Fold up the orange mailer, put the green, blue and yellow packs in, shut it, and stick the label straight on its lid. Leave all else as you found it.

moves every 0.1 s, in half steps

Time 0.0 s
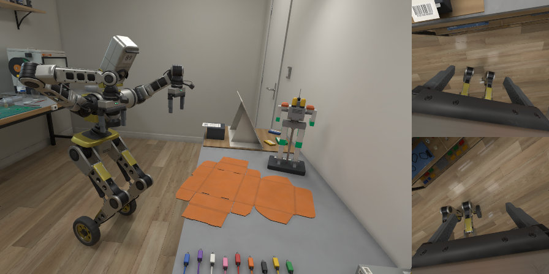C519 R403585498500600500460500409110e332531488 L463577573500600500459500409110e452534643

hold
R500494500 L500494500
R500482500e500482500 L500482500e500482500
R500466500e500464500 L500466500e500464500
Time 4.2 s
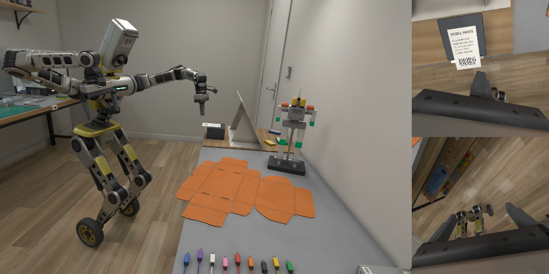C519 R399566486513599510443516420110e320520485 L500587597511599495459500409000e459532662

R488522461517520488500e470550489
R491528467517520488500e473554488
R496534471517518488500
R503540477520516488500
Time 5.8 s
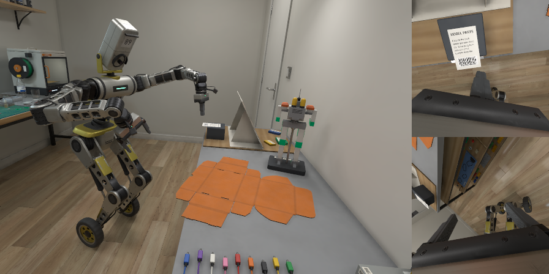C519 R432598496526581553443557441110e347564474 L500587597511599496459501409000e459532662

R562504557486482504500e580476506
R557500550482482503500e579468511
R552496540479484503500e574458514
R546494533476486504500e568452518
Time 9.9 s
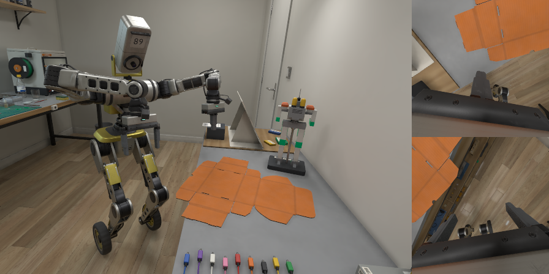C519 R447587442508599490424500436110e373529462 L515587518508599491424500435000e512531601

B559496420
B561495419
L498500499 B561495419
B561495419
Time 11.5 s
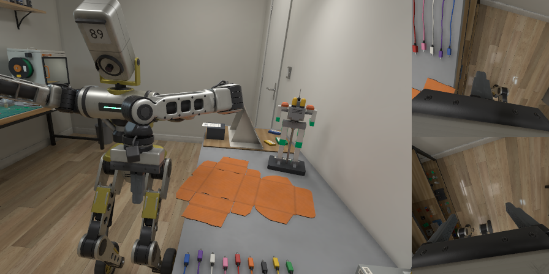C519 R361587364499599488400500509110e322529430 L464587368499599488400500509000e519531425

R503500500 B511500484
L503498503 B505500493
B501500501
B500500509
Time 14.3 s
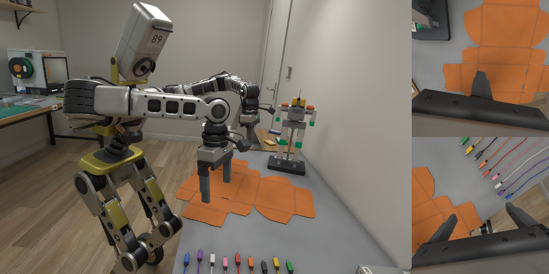C519 R516587388510599494452499412110e437529378 L553587484511599494451500413000e526532554

B500500550
B500500544
R498500499 B500500537
L500500497 B500500529
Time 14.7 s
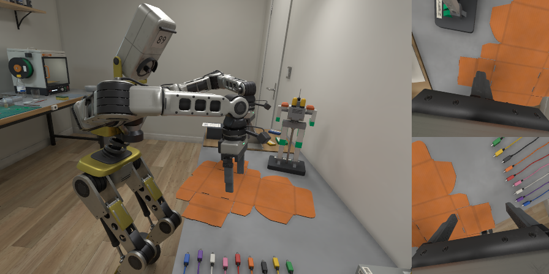C519 R528587402511599495464499407110e452529382 L553587502511599495463500407000e516532568

B500500522
B500500515
R500500497501502498500 B500500507
hold
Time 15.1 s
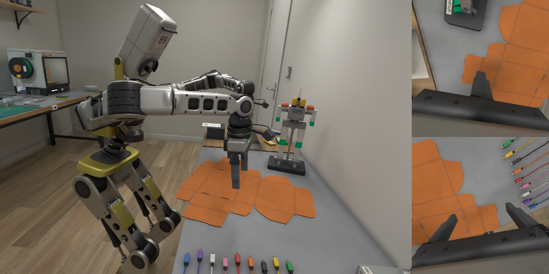C519 R532587405512599496466500406110e457529383 L552587506511599496467500406000e513531573

R498500499500500500500
hold
L500500500
hold
hold
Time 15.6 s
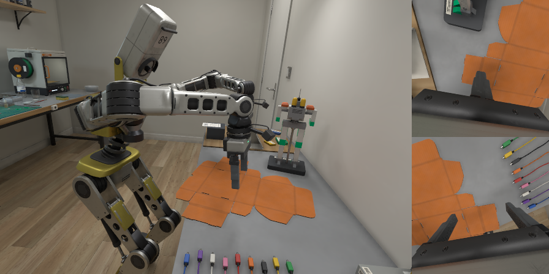C519 R531587405512599496467500406110e457529383 L552587506511599496466500406000e513531573

R501520506500500500460 L515518494
R501544511500500500460 L533538485
R503566513500498500460 L545558480500498500500
R501576514500498500460 L548570477
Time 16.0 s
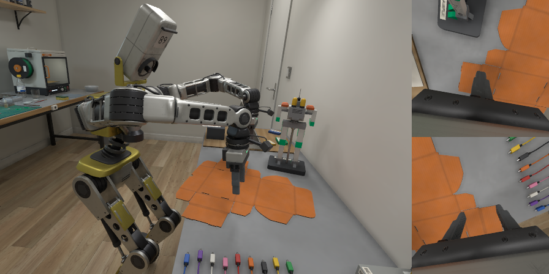C519 R532598408512599496467500405052e459533383 L560596503511599496467500406000e516535568

R500578510500500500460 L534578484
R502574504500500500463 L519580492
R502560501 L508568496
R500544500 L501550498
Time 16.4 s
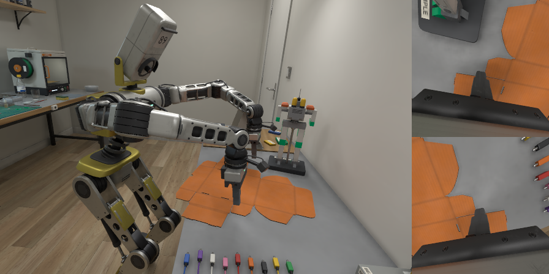C519 R532612409511599496467500405000e461540383 L563612501511599496467500406000e519542563

R500524500 L500526500
hold
R500500500
L500500500
R500504500 L500504500
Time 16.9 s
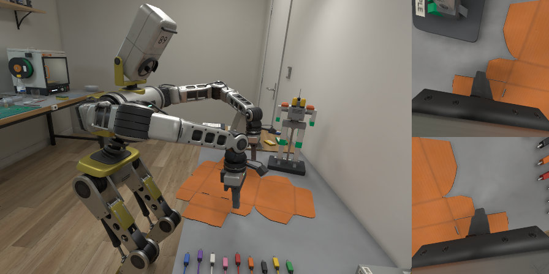C519 R532615409511599496467500405000e462541383 L563614501512599496467500406000e519544563

R500524500e503506503 L500526500e504502493
R500546500e507516504 L500548500e504514493
R502544501e509518505 L500544497
R501530506 L498530496
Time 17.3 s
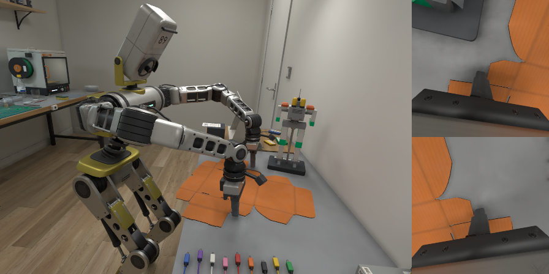C519 R532623409511599496467500405000e463544384 L563623501511599496467500406000e520546561

R504516514 L495516488
R506510518 L494508482
R505504512 L496502486
R504502508
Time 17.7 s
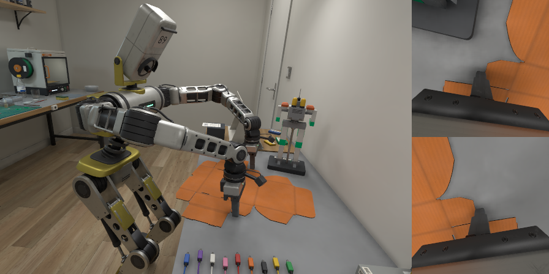C519 R532624411511599495467499406000e465545385 L563624499512599497468501405000e521547560

L496502492499500502500
hold
R502502507
R502502504
R502502501
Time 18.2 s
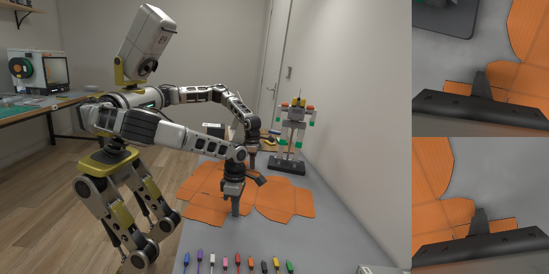C519 R532624411511599495467499406000e465545385 L563624499512599497468501405000e521547559

L496494492
R502502501 L496488492
L498478490
L496470489
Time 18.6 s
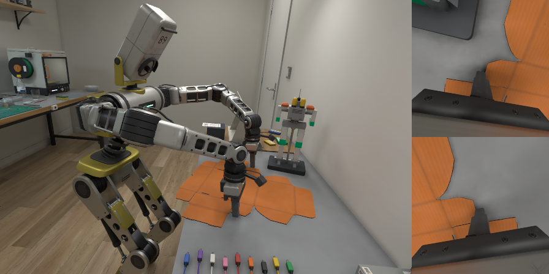C519 R532624411511599495467499405000e465545385 L563621499512599497468501405000e521546559

L494466485
L496470486
L502490501
L506510518
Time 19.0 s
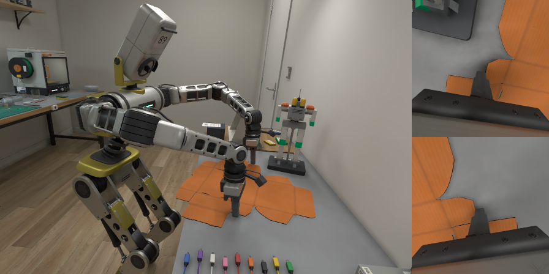C519 R532624411511599495467499405000e465545385 L562617498511599496468500405000e520544560

L506534521
L504546511
L499532494
L496508483
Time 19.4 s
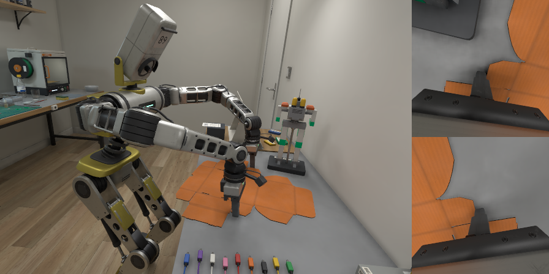C519 R533624411511599495468499405000e465545385 L563624499511599496468500405000e520548560

L496484483
L496468486
L494458479
L492456472
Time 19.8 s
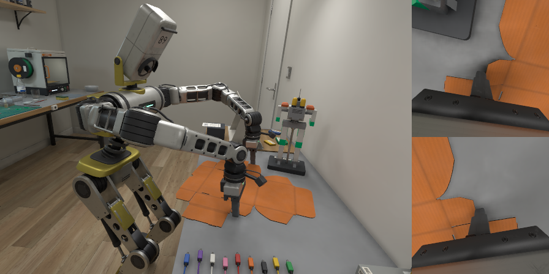C519 R533624411511599495467499405000e465545385 L562617497512599497468500405000e521545559

L490460465e501474480
L486466460
L484476453
L484486450
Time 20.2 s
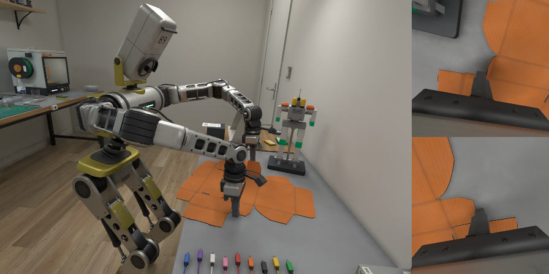C519 R533624411511599495467499405000e465545385 L560611489511599496468500405000e521541554

L483500452
L481510453
L483520455
L484528456
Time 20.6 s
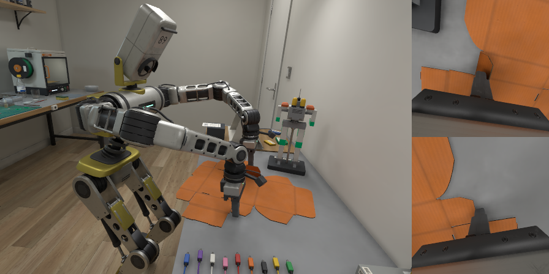C519 R533624411511599495467499405000e465545385 L556612479511599496468500405000e522542546

L488538464
L492542472
L496542483
L498536493
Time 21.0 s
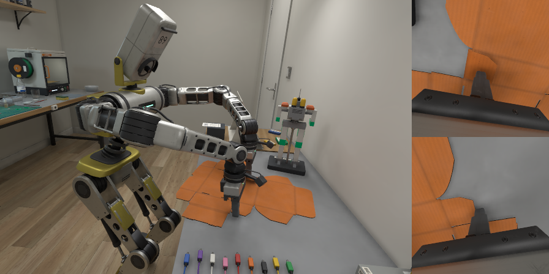C519 R533624411511599496467499405000e465545385 L554622472511599496468500405000e523546540

L500530497
L500526500
R502502504 L500528500
R504502508
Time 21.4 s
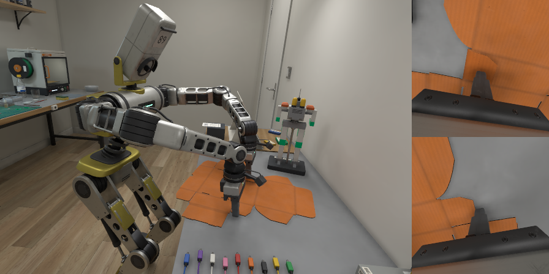C519 R533624411512599495467499406000e465545385 L553622472512599496468500405000e523547539

R502494510
R502486510
R504480511
R505474512
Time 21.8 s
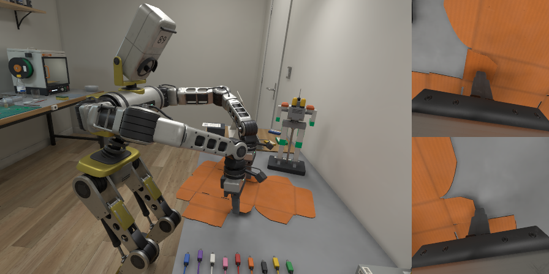C519 R533621411512599495467499406000e465544385 L553622472511599496468500405000e523547539

R506470515
R506472515
R500490500
R494514482
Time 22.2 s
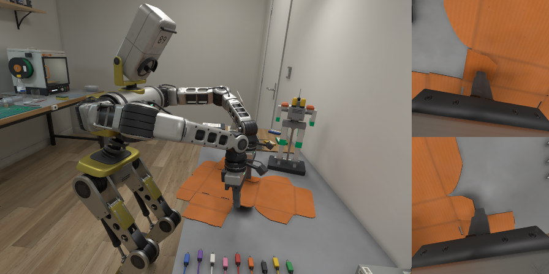C519 R533617412512599495468499405000e464542385 L553622472511599496468500405000e523547539

R494536479
R497548487
R502534494
hold
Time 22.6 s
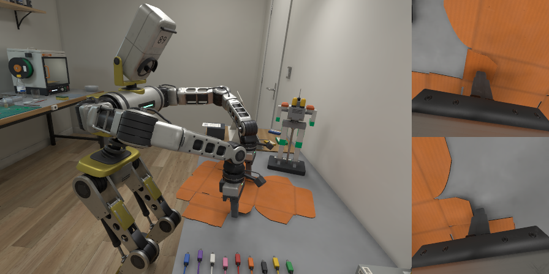C519 R532624410512599496468500405000e464546384 L553622472511599496468500405000e523547539

hold
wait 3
R504504498
R505506497
R504504498
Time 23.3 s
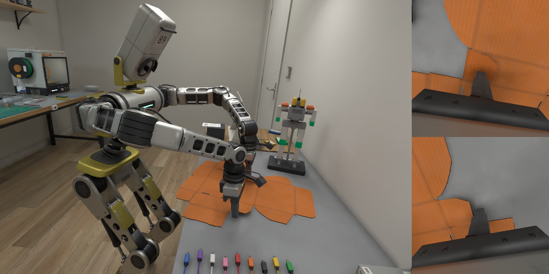C519 R532624409512599496467500405000e464546384 L553622472511599496468500405000e523547539

hold
hold
R505504509
R509500518
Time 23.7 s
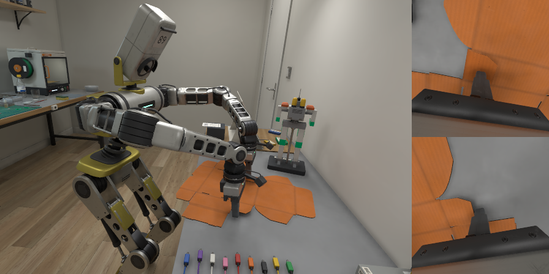C519 R533624411512599496468500405000e464546385 L553622472511599496468500405000e523547539

R509486515
R508472512
R512462517
R514460524e505474512
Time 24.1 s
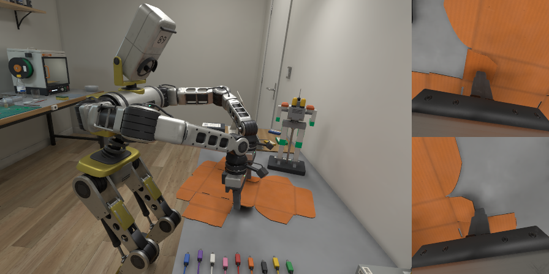C519 R534617413511599495467499405000e465543386 L554622472512599496468500405000e523547539

R515462533
R517470540
R518478544
R519490547
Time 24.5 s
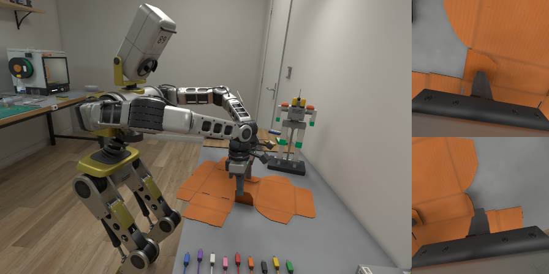C519 R537610422512599495468499405000e468539390 L554622472512599496468500405000e523548539

R520502548
R517514548
R516524547
R517532542
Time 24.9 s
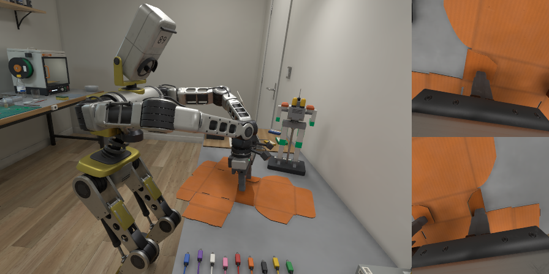C519 R540613432511599496467500405000e474541397 L554622472512599496468500405000e523547539

R516538534
R512544526 L500526500
R509544515 L500520500
R506540505 L503512497
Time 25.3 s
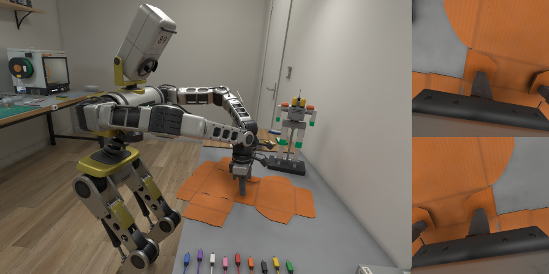C519 R542622438511599496467500405000e477546403 L554622472511599496468500405000e523547539

R514524486 L511512483
R525514466 L525512466
R539516447 L539514449
R544516438 L544514440
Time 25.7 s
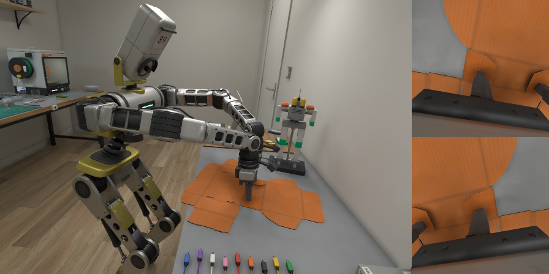C519 R548622430512599496468500405000e478549403 L559622464511599496468500405000e522550531

R539516444 L540514445
R531512453 L532510459
R517488470 L518488478
R505462481 L510460498
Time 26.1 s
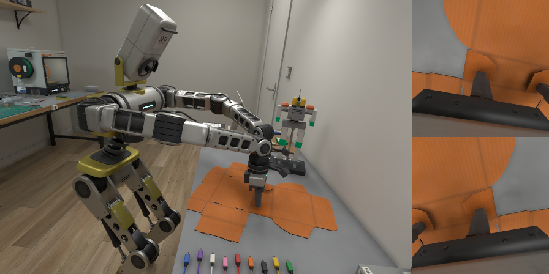C519 R553622422511599496468500405000e479551405 L564621457510599496467500405000e520553519

R497436482 L510434513
R492430478 L508430525
R490436468e482458478 L510436532
R485444462 L511446537
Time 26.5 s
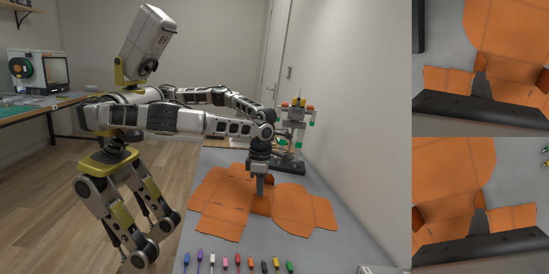C519 R552607417512599496468500405000e476543401 L566607462511599496468500405000e521545524

R470466457502500501500 L502466551502500501500
R454490455502500504500 L492488563502500504500e505480566
R438498443502500507500 L485500584502500507500e504482583
R424498432504500508500 L480498600502500507500
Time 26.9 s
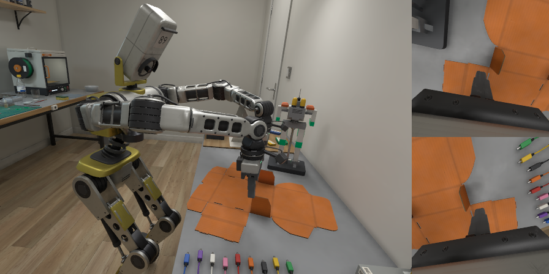C519 R542603407509600497468500405000e468539390 L565603476509600497468500405000e522540539

R416498428504500508500 L478496609504500508500
R416498428502500507500 L478498609504500508500
R418498427501500508500 L479500610504500508500
R421502429502500510500 L480504606504500508500
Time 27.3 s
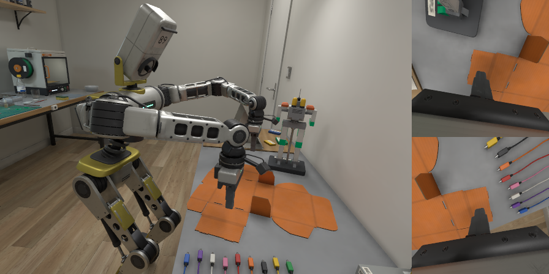C519 R521602389503600499468500405000e451538376 L560602503503600499468500405000e519539561

R436530445502500507500 L484528583502500507500
R457556462502500504500e468518479 L488556555502500504500
R478564479 L494564529502500504500
R494554495 L500554510
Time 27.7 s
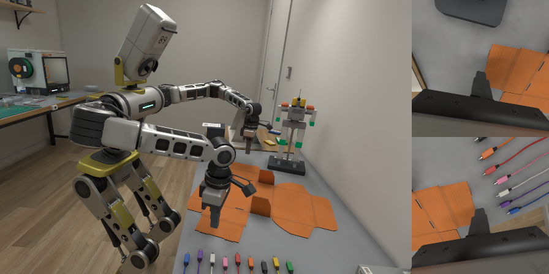C519 R513613382501600500468500405000e443542370 L558613514500600500468500405000e516544571

R498532499499500502500 L500532500
hold
R500500500 L500500500
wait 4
R499500502
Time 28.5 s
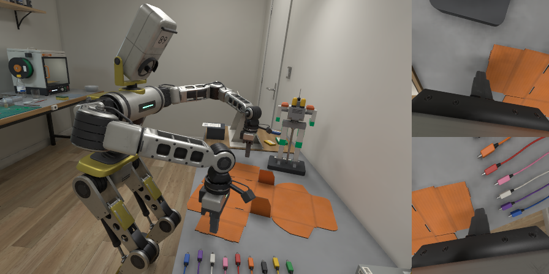C519 R513616382500600500468500405000e444543370 L558615514500600500468500405000e517545571

hold
hold
hold
R502526501 L499528502e501506498
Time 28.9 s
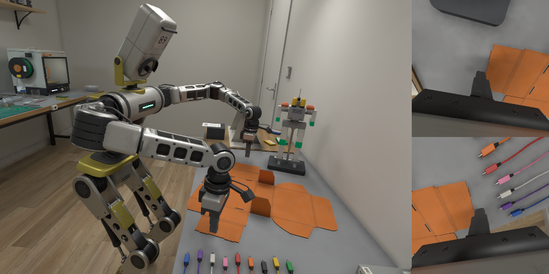C519 R513616382500600500468500405000e444543370 L558616514500600500468500405000e517545571

R505548504 L499550502e503514497
R503546505 L498546499e505514491
R502528507 L497528495
R502512507 L495512488
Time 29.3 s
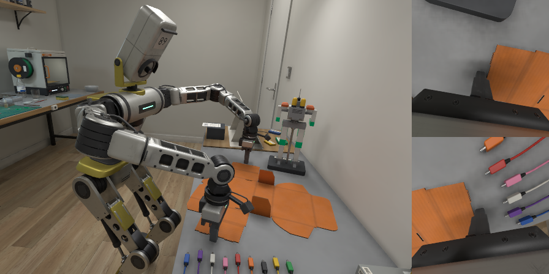C519 R514624383500600500468500405000e446547371 L557624513500600500468500405000e517548570

R504502511 L494502482
L496494486
L498486493
L498472490
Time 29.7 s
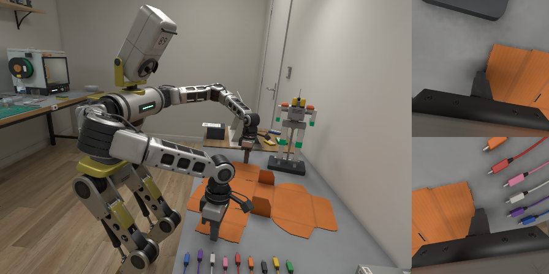C519 R514624384500600499468499405000e447547371 L557622511500600501468501405000e518547568

L496460486
L492456481
L494462479
L500492500497500500500
